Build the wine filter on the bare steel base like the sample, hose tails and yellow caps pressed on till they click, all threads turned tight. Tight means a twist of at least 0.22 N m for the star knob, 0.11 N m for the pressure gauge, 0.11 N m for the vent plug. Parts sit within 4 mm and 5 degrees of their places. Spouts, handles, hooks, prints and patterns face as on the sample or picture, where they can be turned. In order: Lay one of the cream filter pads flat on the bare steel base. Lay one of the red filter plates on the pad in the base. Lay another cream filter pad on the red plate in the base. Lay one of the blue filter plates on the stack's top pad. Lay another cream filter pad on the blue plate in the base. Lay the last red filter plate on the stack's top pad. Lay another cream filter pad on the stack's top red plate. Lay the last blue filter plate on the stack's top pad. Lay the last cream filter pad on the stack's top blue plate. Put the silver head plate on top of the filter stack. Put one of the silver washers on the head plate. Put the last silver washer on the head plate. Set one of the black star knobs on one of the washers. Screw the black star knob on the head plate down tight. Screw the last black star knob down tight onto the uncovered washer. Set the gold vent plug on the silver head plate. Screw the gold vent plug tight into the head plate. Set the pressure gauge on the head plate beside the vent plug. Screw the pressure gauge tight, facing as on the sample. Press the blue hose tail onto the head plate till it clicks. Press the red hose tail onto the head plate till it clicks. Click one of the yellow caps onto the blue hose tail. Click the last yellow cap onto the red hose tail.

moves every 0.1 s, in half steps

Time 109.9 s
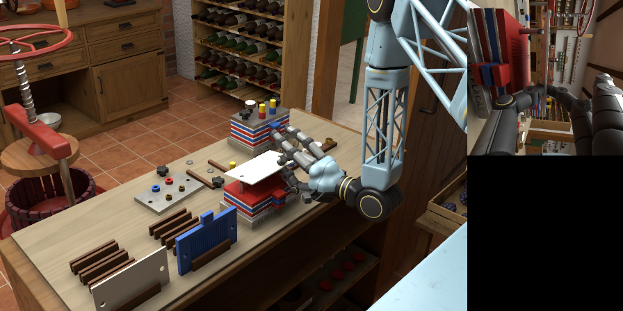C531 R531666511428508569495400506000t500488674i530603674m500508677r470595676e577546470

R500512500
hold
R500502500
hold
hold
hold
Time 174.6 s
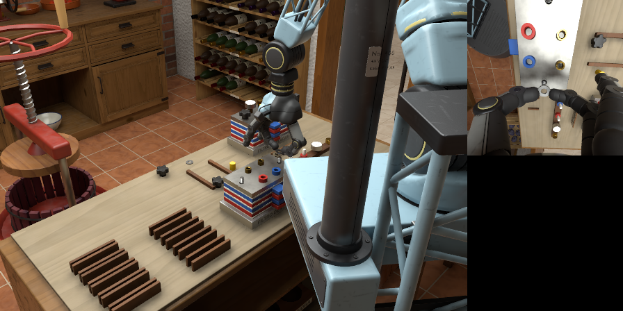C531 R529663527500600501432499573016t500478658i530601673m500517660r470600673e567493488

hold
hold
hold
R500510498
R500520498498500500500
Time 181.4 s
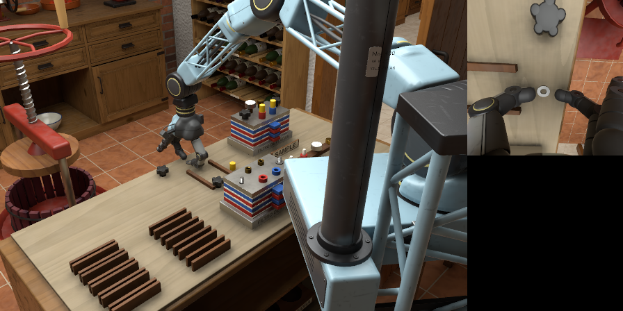C531 R459700574499600501432499573033t500471657i530622659m500527660r470625657e526558513

Rm500496500
Rt500503500i500503497m500496500
Rt500502501m500496501
Rt500502500m500496500
Rt500503500m500495500
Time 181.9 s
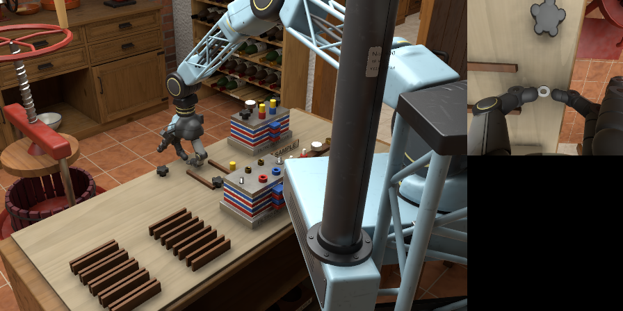C531 R459700574499600501432499573021t500476658i530621660m500520660r470625657e526558513

Rt500504500m500495500
Rt500504500m500495500
Rt500504500m500495500
Rt500500499m500498499
Rt500502498i500501499m500495497r500497503
R500498500i500497503r500493506
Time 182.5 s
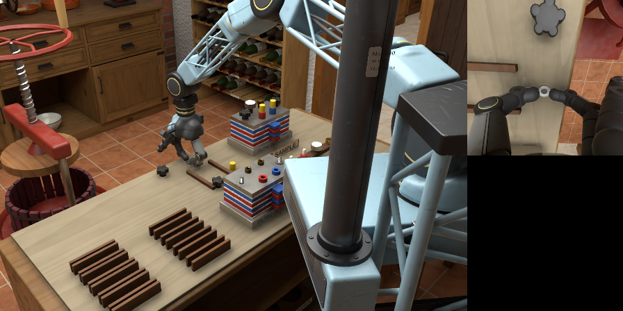C531 R459700574499600501432499573016t500478658i530620661m500517660r470624657e526558513

R500490500t500504498i500494505m500494497r500493506e510496505
R500480500i500494505r500492506e510488503
R502470500i500495504r500492506
R504454494i500496503r500492506
R509434485r500492505
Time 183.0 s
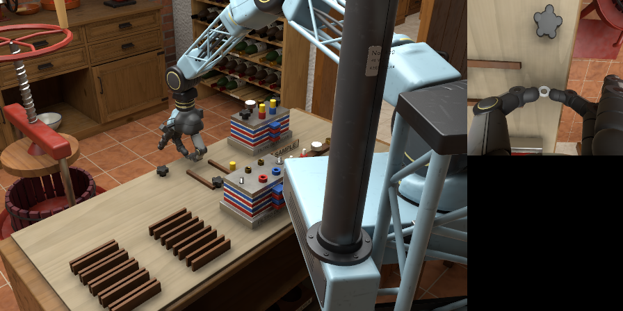C531 R460693573499600501432499573016t500478658i530613667m500517660r470613667e528553512

R522430465
R538442438
R549456421i500499501r500495503
R552462413r500494503
R552464411
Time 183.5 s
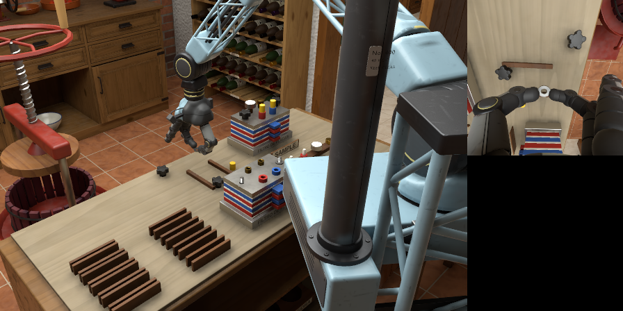C531 R470679557499600502432498573016t500478658i530610669m500517660r470604672e534528505

R554466411
R554468411
R554468411e528432464
R552468411
R554466411
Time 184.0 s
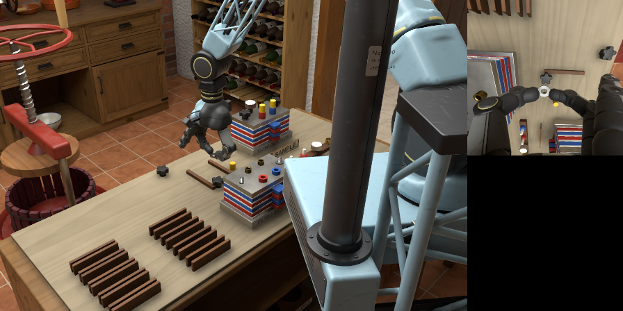C531 R484670532499600502432498573016t500478658i530609669m500517660r470601673e540507494

R554466411
R552468411
R551472415
R549478417
R540492432
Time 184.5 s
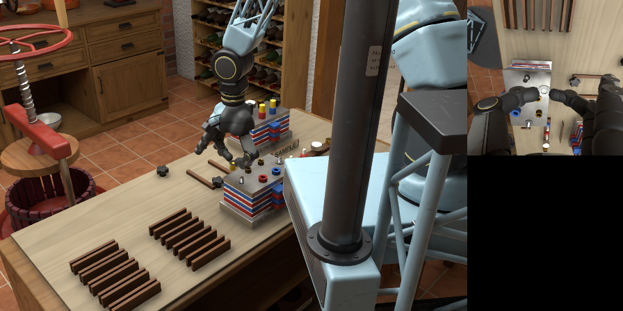C531 R498662508499600502432498573016t500478658i530609669m500517660r470601673e544491479

R525510455
R511516479
R504510492
hold
hold
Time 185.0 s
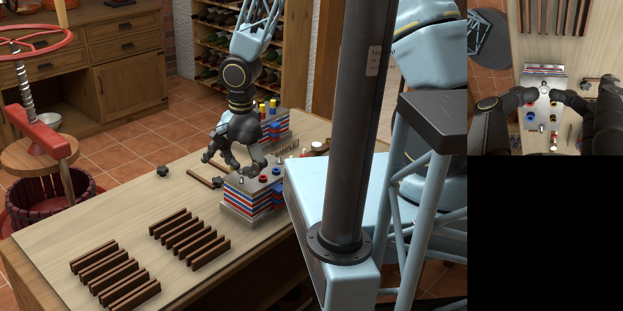C531 R501664502499600501432499573016t500478658i530609669m500517660r470601673e543490477

hold
hold
hold
R502510500498500500500
R502520500498500498500
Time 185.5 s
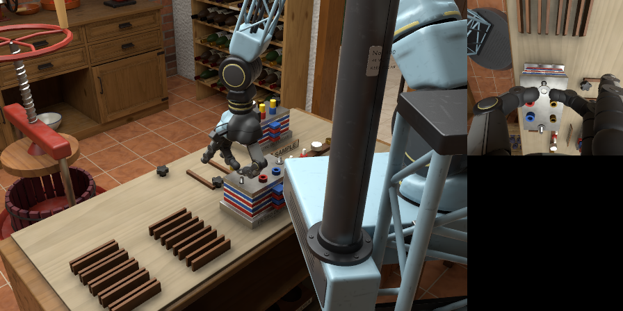C531 R501665502499600500432499573016t500478658i530609669m500517660r470601673e543491478

R502520500
R500516500
R500514498
R500516500
R500516500
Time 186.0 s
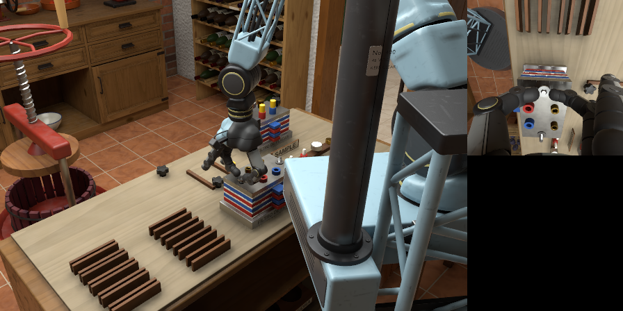C531 R501670502500600500432500573015t500478658i530609669m500517660r470601673e539494480

R502516500
R502510500
hold
hold
Rt500503499m500496498r500499500
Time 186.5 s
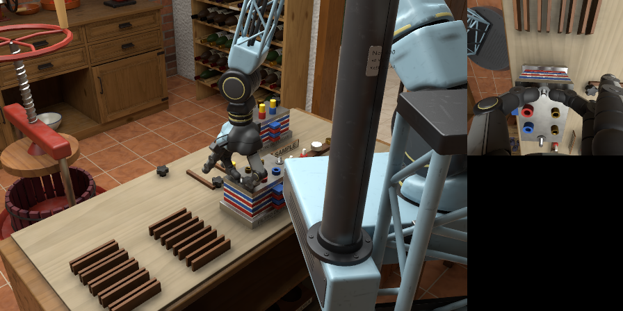C531 R502672502500600500432500573015t500478658i530609669m500516660r470601673e538496481

Rt500501500i500501500m500499500r500499500
Rt500499500m500501500r500501500
R500498500500502500500r500501500
R500490500t500498500i500500501m500502500
R500478500t500496500i500507495m500506500r500510494
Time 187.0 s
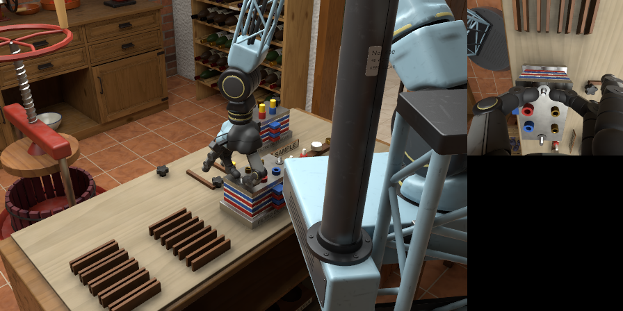C531 R501671502500600500433500574017t500477658i530610669m500517660r470601673e538495481

R500466498t500493500i500510492m500509500r500516490
R502460500i500511491m500508500r500516489
R502466500t500497500r500514490
R500474500i500509493r500509493
Ri500508493r500506495
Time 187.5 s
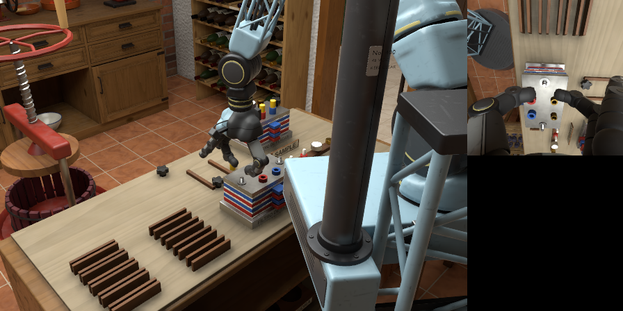C531 R502662502500600500433500574031t500471658i530621660m500526660r470623659e544489477

Ri500505496r500502498
Rr500504497
hold
R500498500t500499500i500501499m500501500
Rt500493507i500502498m500508507
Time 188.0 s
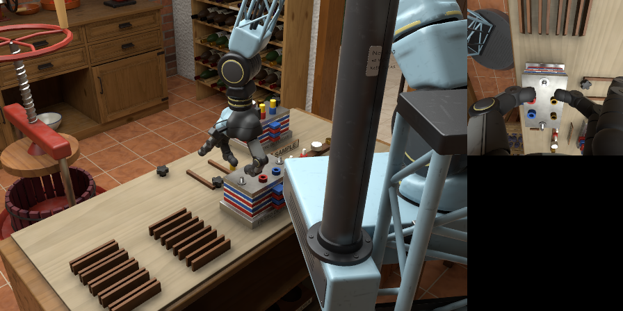C531 R501662502500600500433500574032t500471658i530623659m500527660r470625656e544489477

Rt500476517m500527517
Rt500453520m500549519r500500501
Rt500448512i500503497m500554510
hold
Rt500475497m500518498
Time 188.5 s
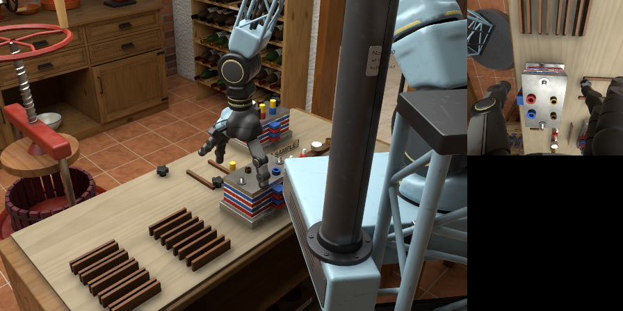C531 R501662502500600500433500574148t500416678i530622659m500587679r470624657e544489477

Rt500488497
Rm500502499
Rt500500499i500502498m500498499
R502496500t500504500m500495500
R500492502t500508500m500492500
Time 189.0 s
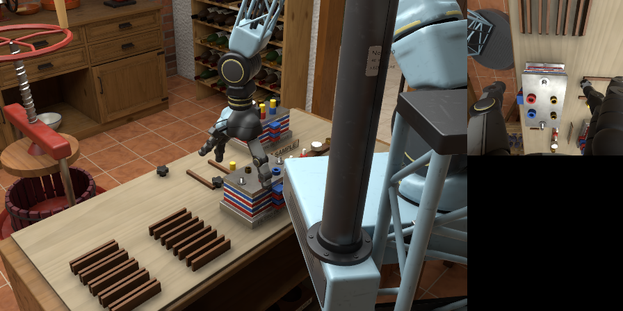C531 R502662502500600500433500574152t500410676i530622660m500588678r470624658e544489476

R498488504500502502500t500510500i500503497m500491500
R498486506t500510499m500490499
R495486512502504500500t500509499m500490499
R493486518502504500500t500507500m500489500
R489490523502504502500t500506500m500489500
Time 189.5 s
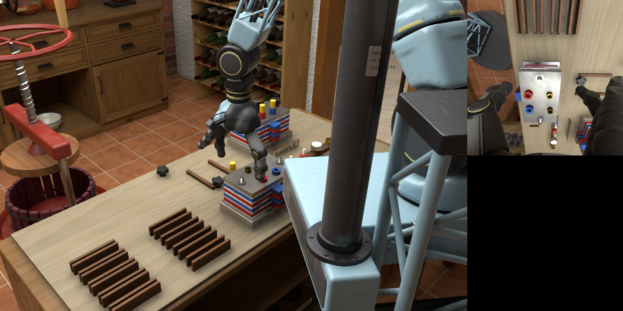C531 R500658505499600501435499576123t500424676i530621661m500570678r470624658e546487475

R488494527502504502500t500506500m500489500
R486496531502506502500t500507499m500489500
R484498533t500508499m500489500e505512516
R484500535502504500500t500508499m500488500
R484500535502506502500t500508500m500488500
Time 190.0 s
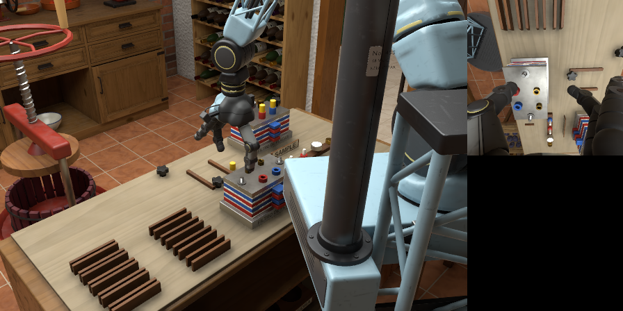C531 R496657514498600503438497579095t500434676i530621661m500553678r470624658e547490478

R482500535502506502500t500509500m500488500
R484500535502504502500t500509500m500488500
R484500535502504502500t500510500m500488500
R484500535502504502500t500510500m500495500
R484502533502504500500t500509500m500495500
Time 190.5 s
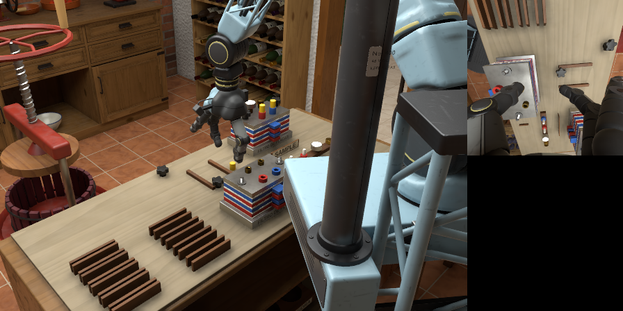C531 R491657524497600504442495581068t500447676i530621661m500539678r470624658e546493482

R484502535502504500500t500510500m500497500
R482502535504506502500t500511500
R484504535504506502500t500512500
R486510531502506502500t500509499i500502498m500484497r500499500
R488520529502506502500t500501500i500504496m500499500r500501499
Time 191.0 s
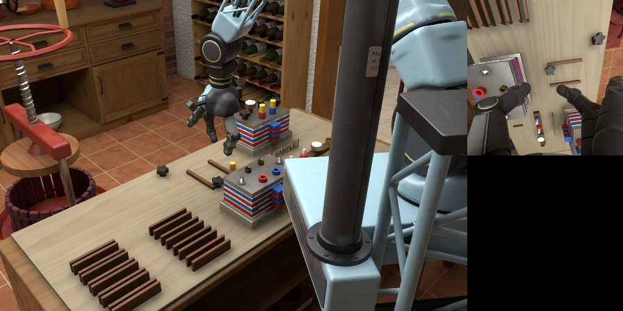C531 R487659533496600506447493584045t500461675i530620661m500529677r470622660e544497486

R488526525504506502500t500501500
R491532517504506502500t500501500i500503497
R493534512504506502500t500502500i500503497r500504496
R498538508502506502500m500502500r500503497
R498538506502504502500i500503497
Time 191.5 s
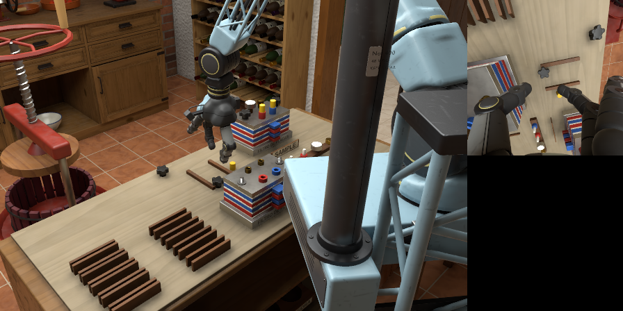C531 R485668537495600508452491587050t500462676i530618662m500535678r470622659e539504490

R500538504504504500500i500506495
R500538502504506500500
R498536500i500508493
R500534500502504502500i500503497
R500532500502504502500
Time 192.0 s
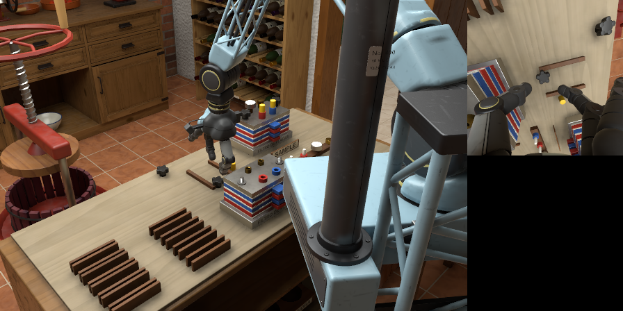C531 R485678538494599510455489589051t500462676i530625657m500536678r470622659e532510492

R500528500502504500500
R502524500
R500518500502502502500
R500514500
R500512498
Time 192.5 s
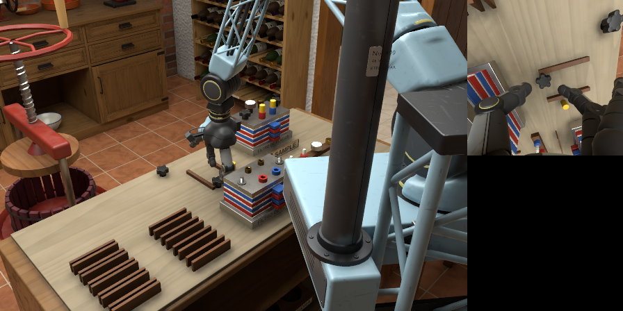C531 R485684538494599511457487590051t500462676i530624657m500536678r470622659e529514493

R500508500500502500500
R502504500
hold
hold
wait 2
R500512498
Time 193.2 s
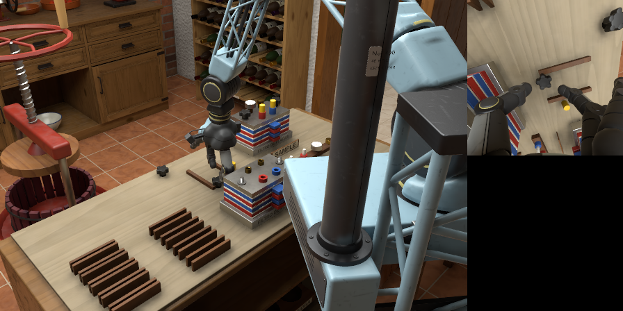C531 R485685538494599511458487590051t500462676i530624657m500536678r470622659e528515493

R500526498500502500500
R500532498
R500530498502502500500
R502526498
R500518500
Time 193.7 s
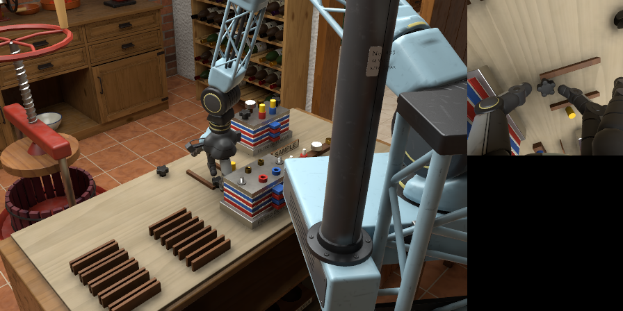C531 R485693537494599512459487590051t500462676i530624657m500536678r470622659e524520494

hold
R502502500
hold
hold
Rt500501500m500499500r500502498
Rt500505500m500495500
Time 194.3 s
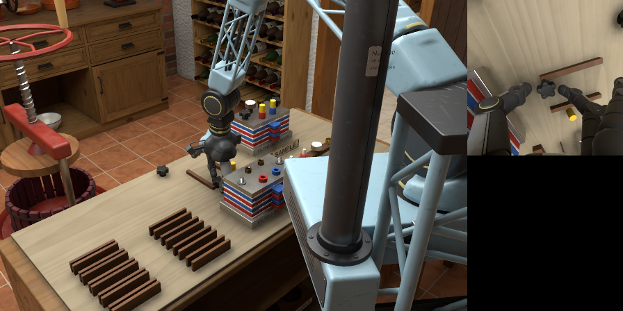C531 R485694538494599512459487590050t500462676i530624657m500536678r470622659e523521495

Rt500508500m500492500
Rt500511500m500489500r500503497
Rt500502500m500497500r500503497
Rt500505499i500496504m500492498r500501499
Rt500508498i500493506m500486496r500497502
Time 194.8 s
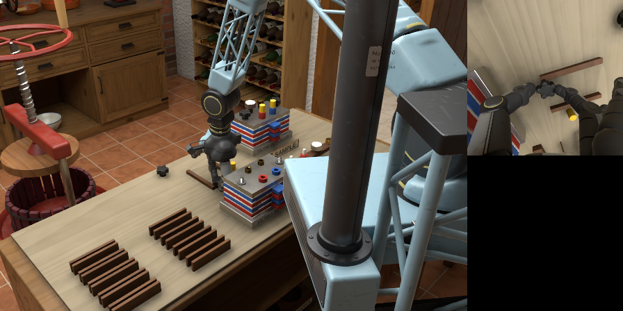C531 R485694538494599512459487590034t500470676i530624657m500527678r470620661e523521495

Rt500512497i500493506m500482495r500494505
R500498500i500492506m500485495r500493505
R500488500t500512497i500492506m500485495r500495504
R500474500i500492506r500496503
R500452498500498500500i500492505m500484495r500494504e528466494
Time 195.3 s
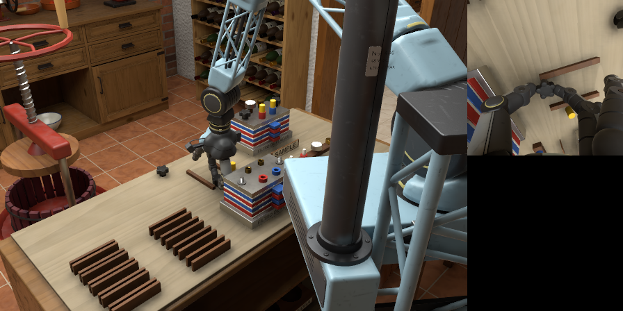C531 R485691538494599512459487590030t500471676i530612667m500524677r470611668e524519494

R500432500500494500500i500492505r500497502e541454491
R502412500500484500500i500493504
R502398496498474500500i500492504r500499501
R507396486498470500500
R516404475498466500500i500494503
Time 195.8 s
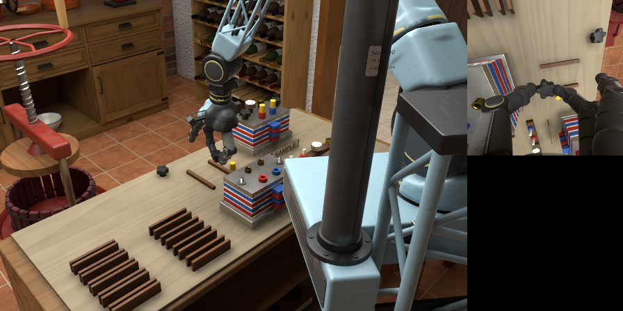C531 R486667536492599511445486582030t500471676i530600674m500524677r470607671e539502489

R527432448498466500500i500494503r500501499
R539462424500466500500
R544486411500468500500
R546498405498470498500r500497502
R546504409498474498500
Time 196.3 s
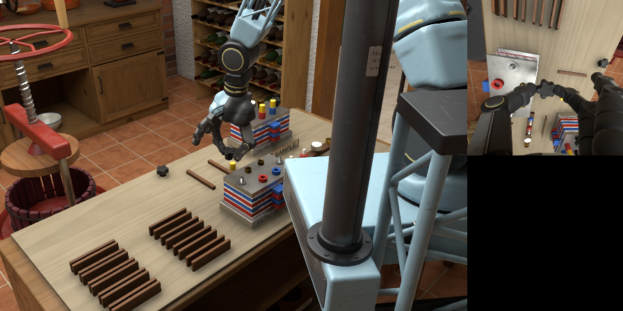C531 R495658516490599509422486561030t500471676i530595676m500524677r470607670e550489479

R543504417498476500500
R534500436498480500500
R523500457498488500500r500500499
R509502479498494500500
Rr500499500
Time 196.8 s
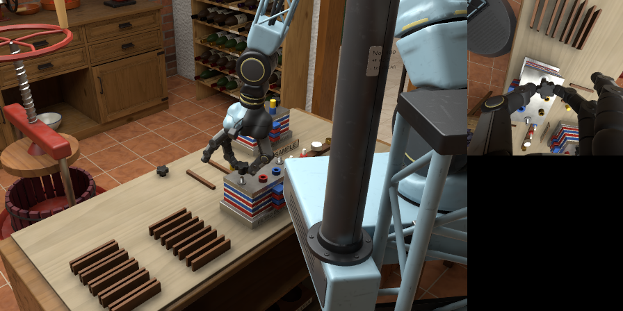C531 R503658501488599507413486548030t500471676i530595676m500524677r470603672e551484473

Rr500495502
Rr500493503
hold
Rr500495502
hold
hold
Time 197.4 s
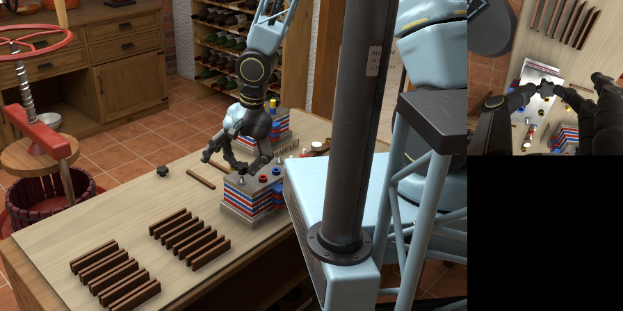C531 R503658501488599507413487548030t500471676i530595676m500524677r470596675e552484474

R500508502498502496500
R500518502496506494500
R498522502496504496500
R500518502
R502514500
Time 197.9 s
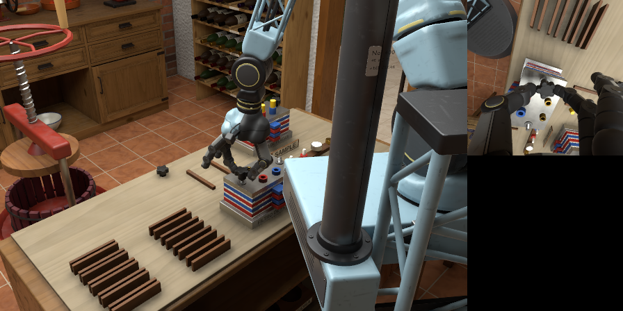C531 R503662501492600504414490551030t500471676i530595676m500524677r470595676e549488477

R500512500
R498508500
R500504500500504500500
R500502500500516500500
R500502500500528500500
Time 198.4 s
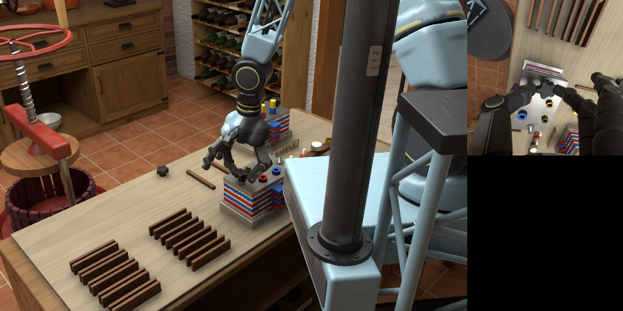C531 R502664501492600505419490557030t500471676i530595676m500524677r470595676e546489477

R500502500500534500500
R500502500500536500500
R500502500500536500500
R500502500500536500500
R500502500500536500500
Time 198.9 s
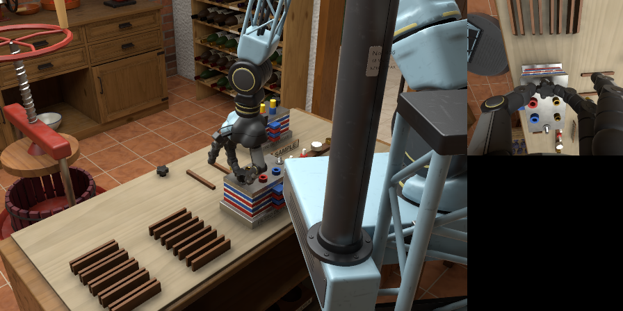C531 R502664501493599507439490579030t500471676i530595676m500524677r470595676e540487472

R500502500500536500500
R500502500500536500500
R500502500500536500500
R500502500500536498500
R500502500500534498500
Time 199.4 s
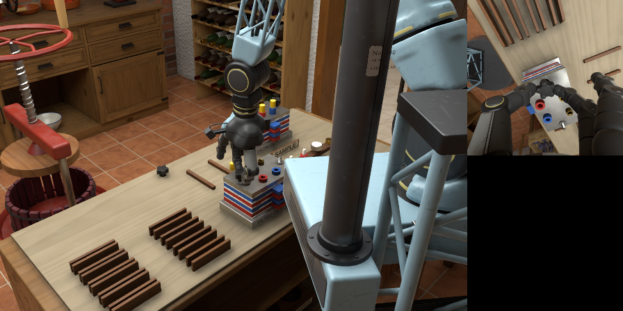C531 R502664501496600509471491595030t500471676i530595676m500524677r470595676e533487467

R500502500500520500500
hold
hold
Rt500506498m500492498
R500500500498500498500t500501500m500499500
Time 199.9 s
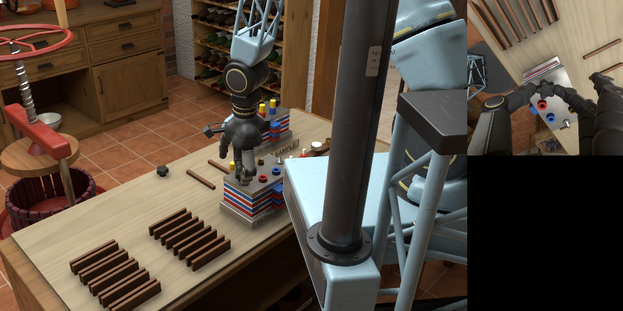C531 R502664501496600509477491597030t500471676i530595676m500525677r470595676e532487466

R500498502494500498500t500499500m500501500e517502517
R500498502492498498500t500499500e526504526
R500496504490498497500t500499500m500501500
R500494502490506495500t500499500
R498494502492536498500t500496500i500502499m500505500r500502499
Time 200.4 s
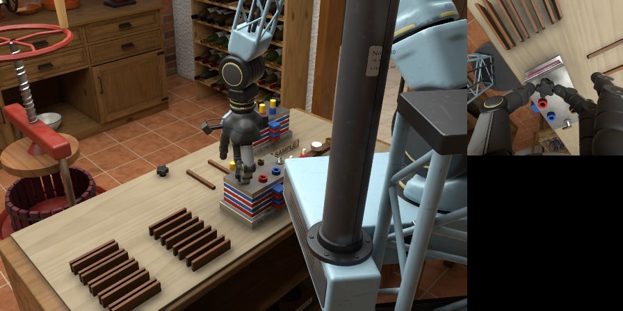C531 R502663501499600502478498597034t500469676i530595676m500526678r470595676e537488471

R498498500496570500500t500492499i500516492m500509500r500514493
R500500500500584500500i500522487r500520489
R500500500500578500500t500496500i500520487
R500498500500548500500i500511491r500515489
Ri500509493r500511491
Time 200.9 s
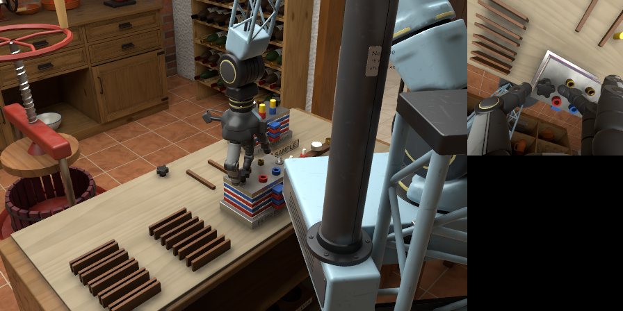C531 R502663501500600500539500592050t500462676i530614666m500535678r470615665e532488467

R502500500i500506495r500509493
Rr500505496
Ri500505496
Ri500508493
Rr500502498
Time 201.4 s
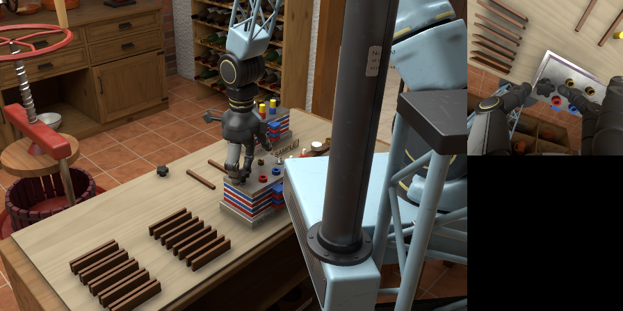C531 R502663501500600500539500592050t500462676i530620661m500535678r470622659e532488467

R502500502i500504496
R502500504
R502500506i500501499
R503500508
R503500508i500503497
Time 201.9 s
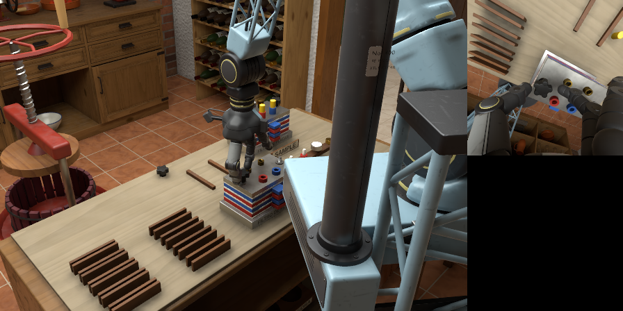C531 R502663502500600500539500592050t500462676i530622659m500535678r470622659e532488468

R497500516500498500500i500503497
R482500529500494500500i500503497
R477500541500490500500
R483500547500488500500
R499500546502486502500t500504499i500504496
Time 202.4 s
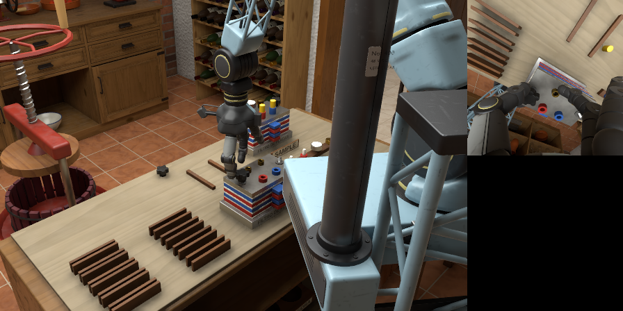C531 R499663510500600500533500594053t500458676i530622660m500535678r470622659e532491472

R515500541502486502500t500505499
R528500532500488500500t500506499
R539500516500488500500t500506499
R540500503500486500500
R537500486500486500500i500505496
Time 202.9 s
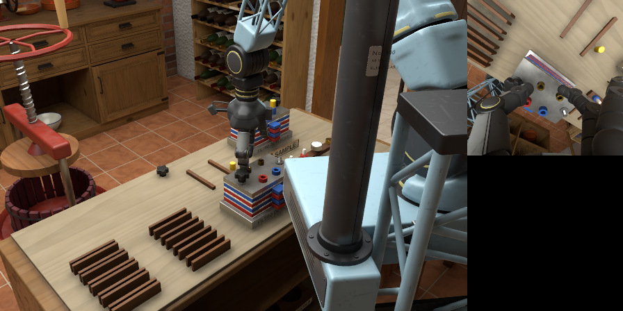C531 R506663517499600500521500598046t500466675i530622660m500535678r470622659e539491476

R530500474500486500500
R516500463500486500500t500497501i500503497
R503500458500488500500t500496501
R487502457500488498500t500494501e489494485
R470502464500488498500t500493501e483498487
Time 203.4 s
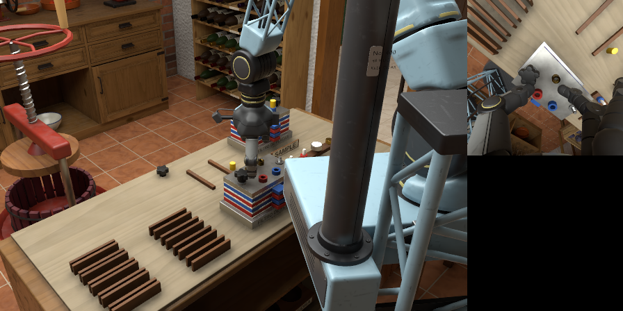C531 R509663507500600500509500600045t500467675i530625656m500535678r470622659e540489474

R456500473500488500500t500492502e477502489
R446500491500488502500t500494501e474506492
R447500507500488500500t500498501e478510501
R457500521500488500500e485514509
R468500534500490502500t500502500e495514516
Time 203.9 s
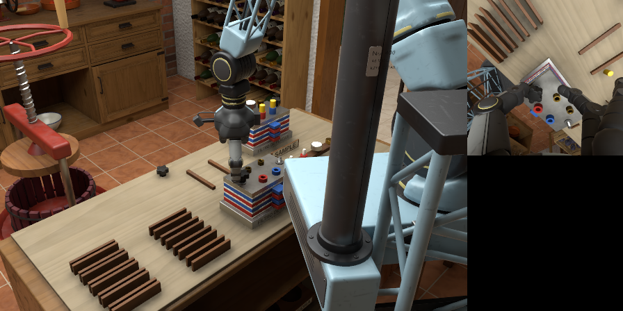C531 R497663508500600500496500600055t500457677i530625656m500535678r470622659e535491473

R479500541500490502500t500504499e505514522
R495500544502488500500t500506499r500503497e512512525
R513500541502488500500t500507499e521508523
R530502532500486500500t500507499e527504520
R539502516500486500500t500505499
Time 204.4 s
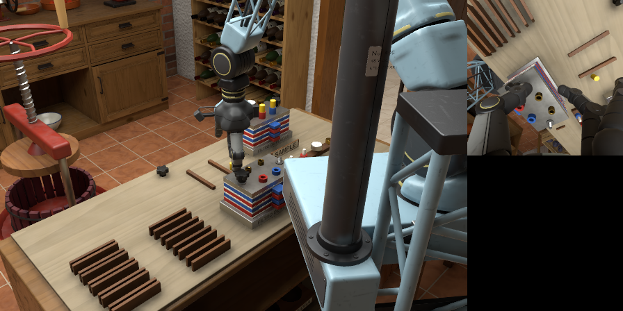C531 R498663517500600500485500599048t500464676i530625656m500535678r470622659e538493479

R540500501500486500500
R537500486500486500500
R530502474500488500500t500498500
R518502463500488500500t500497501
R501500456500488500500t500495501
